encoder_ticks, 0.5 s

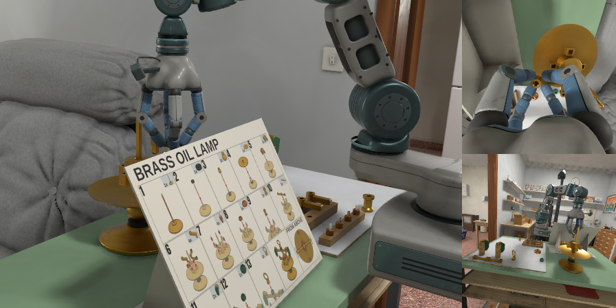R joints 10 -46 20 87 -4 74 84, 545 219 227, -2 1 -100, 71 -70 -2, 21, tips 0 -21 157, 20 0 157, 0 19 157, -20 0 157. Torso joints 589. Base. Camera -136 1074 498, 52 -81 -26, -84 -55 4
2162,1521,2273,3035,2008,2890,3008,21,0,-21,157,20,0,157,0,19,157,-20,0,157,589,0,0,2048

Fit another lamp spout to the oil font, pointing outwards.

2158,1513,2286,3061,2013,2844,3037,6,0,-12,152,6,0,150,2,4,149,-3,0,149,589,0,0,2048
